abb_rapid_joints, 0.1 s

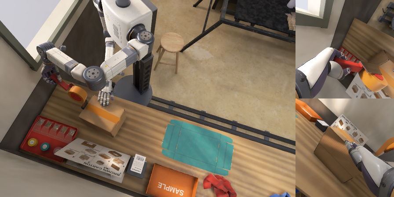R joints -4 0 -55 100 -15 -40 13, 346 183 945, 25 26 -93, 65 67 36, 29, tips 55 104 75, 27 143 98, 4 153 102, -17 144 98, -40 123 85. L joints 93 11 -94 85 72 -88 -1, 565 21 1198, 11 68 -73, -41 70 59, 15, tips 20 -31 124, 25 -62 126, 3 -61 126, -12 -51 118, -27 -56 109. Torso joints 907. Base. Camera 510 734 2241, -28 -26 -92, -79 61 6
T_ROB_R: MoveAbsJ [-4.3,-0.2,-55.0,99.8,-14.6,-40.3,12.7], vmax, fine, tool0;
T_ROB_R: g_MoveTo 28.6;
T_ROB_R: Set_thumb [55.1,104.0,74.5];
T_ROB_R: Set_index [26.9,142.7,97.5];
T_ROB_R: Set_middle [4.4,152.7,102.1];
T_ROB_R: Set_ring [-17.4,144.0,98.2];
T_ROB_R: Set_little [-40.3,123.3,84.7];
T_ROB_L: MoveAbsJ [92.8,10.5,-93.9,84.5,72.3,-88.5,-0.5], vmax, fine, tool0;
T_ROB_L: g_MoveTo 15.2;
T_ROB_L: Set_thumb [20.5,-31.5,123.5];
T_ROB_L: Set_index [24.7,-62.4,126.2];
T_ROB_L: Set_middle [3.1,-61.0,125.6];
T_ROB_L: Set_ring [-11.8,-51.1,118.2];
T_ROB_L: Set_little [-27.3,-56.1,109.0];
Set_torso [907.2];
Set_base [0.0,0.0,0.0];

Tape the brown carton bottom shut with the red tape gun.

T_ROB_R: MoveAbsJ [-3.4,-0.6,-54.9,98.0,-13.3,-42.4,12.4], vmax, fine, tool0;
T_ROB_R: g_MoveTo 13.6;
T_ROB_R: Set_thumb [55.0,104.0,74.5];
T_ROB_R: Set_index [26.7,139.5,100.8];
T_ROB_R: Set_middle [3.4,140.1,114.2];
T_ROB_R: Set_ring [-17.4,141.4,100.8];
T_ROB_R: Set_little [-40.3,123.2,84.9];
T_ROB_L: MoveAbsJ [92.5,4.5,-94.8,73.8,76.1,-93.4,-9.7], vmax, fine, tool0;
T_ROB_L: g_MoveTo 0.2;
T_ROB_L: Set_thumb [22.6,-67.7,106.4];
T_ROB_L: Set_index [20.1,-37.3,115.3];
T_ROB_L: Set_middle [4.4,-47.0,118.5];
T_ROB_L: Set_ring [-11.8,-52.0,119.2];
T_ROB_L: Set_little [-27.2,-56.1,109.0];
Set_torso [909.0];
Set_base [0.0,0.1,0.0];
